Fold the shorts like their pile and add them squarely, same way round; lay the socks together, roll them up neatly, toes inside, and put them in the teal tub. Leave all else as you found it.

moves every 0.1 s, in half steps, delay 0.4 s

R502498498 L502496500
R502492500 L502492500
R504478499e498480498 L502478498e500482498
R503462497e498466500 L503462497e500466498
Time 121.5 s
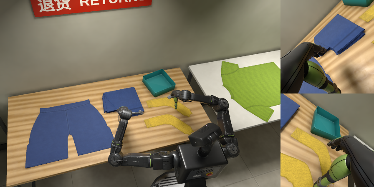C550 R588862540500600500481500598096t515488623i521606624m504606625r487607622l472604602e666839517 L497868503500600500519500402096t515512623i521394624m504394625r487393622l472396602e487872427

R503454497e498456500 L504452499e500456498
R502462500e498460500 L504460499e501456494
R502474500e498472500 L502472500e500470492
hold
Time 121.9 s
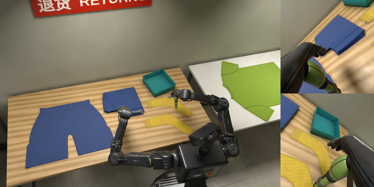C550 R588859540500600500481500598096t515488623i521606624m504606625r487607622l472604602e666837517 L497865502500600500519499402096t515512623i521394624m504394625r487393622l472396602e487871428

hold
hold
hold
hold
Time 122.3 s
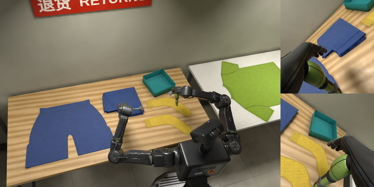C550 R588852540500600500481500598096t515488623i521606624m504606625r487607622l472604602e666829517 L497858503500600500519500402096t515512623i521394624m504394625r487393622l472396602e487862427

hold
R503498497498500502500
R501502496495500503500
R501508494491500506500
R498512490488500509500e509506502
R497514488484500512500e511504502
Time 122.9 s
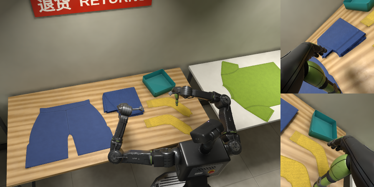C550 R588852540500600500481500598096t515488623i521606624m504606625r487607622l472604602e666829517 L497858503500600500519500402096t515512623i521394624m504394625r487393622l472396602e487862427

R497514484478500513500e513508503
R496516480473500516500e515512505
R495514478469500519500e520518506
R493514475466502522500e520520506
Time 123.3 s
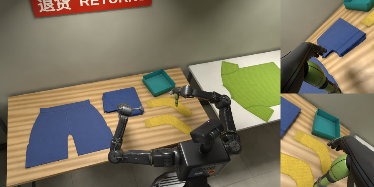C550 R587854539496600493481506598096t515488623i521606624m504606625r487607622l472604602e667830518 L497858503500600500519500402096t515512623i521394624m504394625r487393622l472396602e487862427

R492512473462506525500e524520505
R494506471459508527500e526520505
R493500469453508531500e529522504
R493490469448510532500e531524503
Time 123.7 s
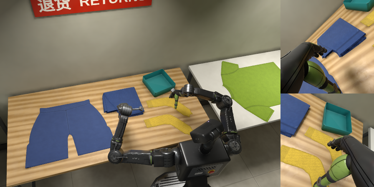C550 R585858534484595474479522595096t515488623i521606624m504606625r487607622l472604602e671833519 L497858503500600500519500402096t515512623i521394624m504394625r487393622l472396602e487862427

R494482473444514533500e531530503
R495472478440518535500e533532503
R499462486436520536500e539530500 L502498498
R503450495432522535500e538530498
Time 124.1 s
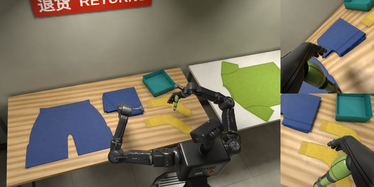C550 R582859527464577448477547585096t515488623i521606624m504606625r487607622l472604602e677837520 L497858503500600500519500402096t515512623i521394624m504394625r487393622l472396602e487862427

R510442508428526536500e542532495
R516436525424528537500e545534492
R526434544420530536500e545536490
R535432560416532537500e545536488
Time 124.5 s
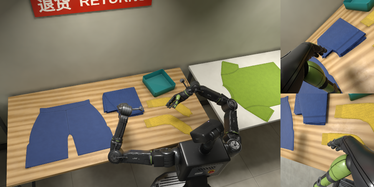C550 R579852522440535428470574561096t515488623i521606624m504606625r487607622l472604602e685844520 L497858503500600500519500402096t515512623i521394624m504394625r487393622l472396602e487862427

R548440578412532536500e546536486
R560448596410534536500e546532484
R573462611408536536500e549536479
R586480623405534535500e546534478
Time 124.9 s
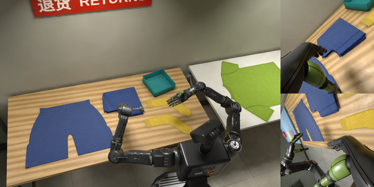C550 R581838526425484436459587526096t515488623i521606624m504606625r487607622l472604602e695851519 L497858503500600500519499402096t515512623i521394624m504394625r487393622l472396602e487862427

R599500628405534535500e546528476
R610522630403534535500e549526471
R619542626401534536500e547526469
R624562618404532537500e541526471
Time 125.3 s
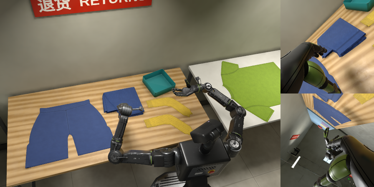C550 R594823551428431494434571478096t515488623i521606624m504606625r487607622l472604602e705858515 L497858503500600500519500402096t515512623i521394624m504394625r487393622l472396602e487862427

R623568604406530539500e535516474
R611564588409528542500e530506477
R595550571413526543500
R572536558418520544500
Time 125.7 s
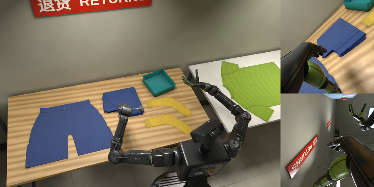C550 R619828582454437562412526461096t515488623i521606624m504606625r487607622l472604602e716864509 L497858503500600500519500402096t515512623i521394624m504394625r487393622l472396602e487862427

R550520542422514548500
R530512526424510547500e491490508
R514508509426504547500e490488510
R499504496430498544500e488486511
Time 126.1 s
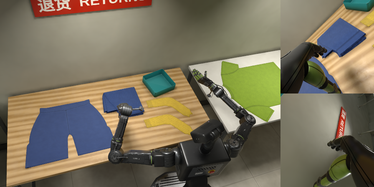C550 R644844604484485598405475481096t515488623i521606624m504606625r487607622l472604602e722865504 L497858503500600500519500402096t515512623i521394624m504394625r487393622l472396602e487862427

R492502483431496542500
R488506472433492533500
R491512469439490521500
R500520469448490505500
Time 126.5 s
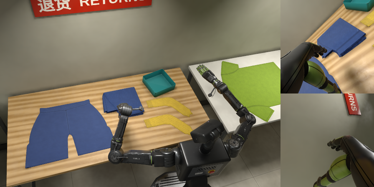C550 R652851611487538591421441513096t515488623i521606624m504606625r487607622l472604602e721863505 L497858503500600500519500402096t515512623i521394624m504394625r487393622l472396602e487862427

R513530473461492490500
R524538478471492480500
R535542482476492473500
R539542483479492470500e490492508
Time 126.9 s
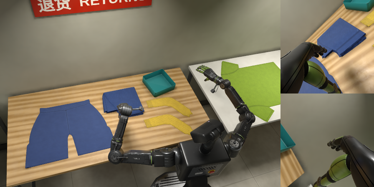C550 R649854605469572562435437542096t515488623i521606624m504606625r487607622l472604602e719859507 L497858503500600500519500402096t515512623i521394624m504394625r487393622l472396602e487862427

R542538485481492471500e493496504
R539534483484492473500e491496506
R535526482487492476500
R533522483488492480500
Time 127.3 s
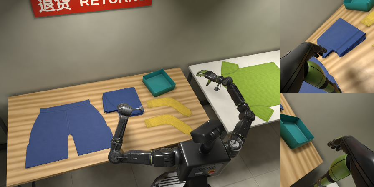C550 R653863599477589539425458551096t515488623i521606624m504606625r487607622l472604602e718856508 L497858503500600500519500402096t515512623i521394624m504394625r487393622l472396602e487862427

R531518483488494482500
R525512484489494486500
R520510488492494490500
R516508490492496491500
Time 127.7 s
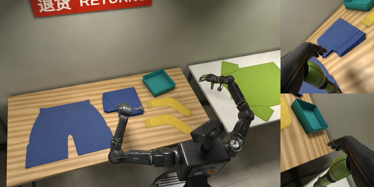C550 R662871595493596527415480550096t515488623i521606624m504606625r487607622l472604602e717855509 L497858503500600500519500402096t515512623i521394624m504394625r487393622l472396602e487862427

R510504492494498493500
R505500495
R503498497
hold
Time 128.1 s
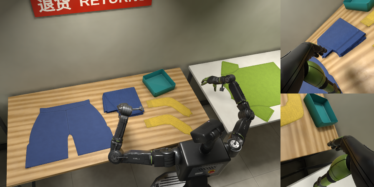C550 R668875592503598519412494546096t515488623i521606624m504606625r487607622l472604602e716854509 L497858503500600500519500402096t515512623i521394624m504394625r487393622l472396602e487862427

hold
hold
hold
R503496497
hold
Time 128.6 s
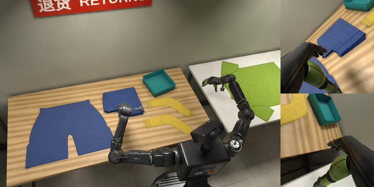C550 R669876591506598517411498546096t515488623i521606624m504606625r487607622l472604602e716853509 L497858503500600500519500402096t515512623i521394624m504394625r487393622l472396602e487862427

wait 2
B501502501
B502507505
B504514511
B507522516
B510530521
